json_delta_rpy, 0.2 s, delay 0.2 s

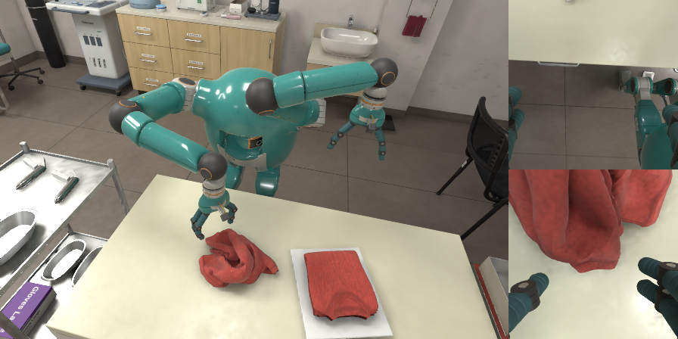R 506 17 827, 0 -1 -100, 71 -70 0, 84, tips 0 -51 146, 12 50 147, -12 50 147. L 274 386 1029, 0 0 -100, 0 -100 0, 126, tips 0 75 145, 12 -74 147, -12 -74 147. Base. Camera 1054 224 1545, -75 -14 -64, -22 97 5

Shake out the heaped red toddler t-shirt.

{"right": {"position": {"x": 0.0, "y": 0.1, "z": -2.8}, "grip": 0.67}}
